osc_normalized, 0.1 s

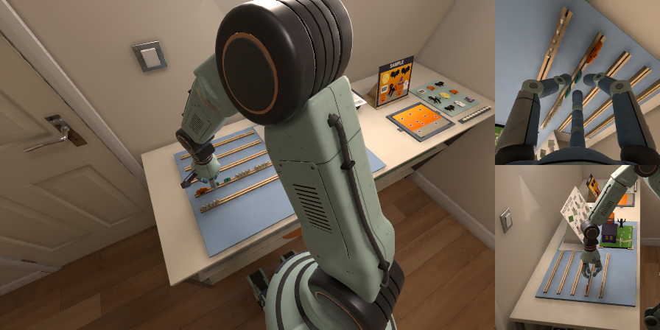R 416 140 98, 4 -1 -100, 100 0 4, 22, tips 0 -19 147, 16 10 146, -16 9 146. Base. Camera 37 178 709, 51 -26 -82, -45 -89 0

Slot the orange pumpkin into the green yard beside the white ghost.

[0.030, 0.081, -0.026, 0.000, 0.027, 0.001, 0.69, 0.000, 0.000, 0.000, 0.000, 0.000, 0.000, 0.000, 0.000, 0.000, 0.000, 0.000, 0.000]
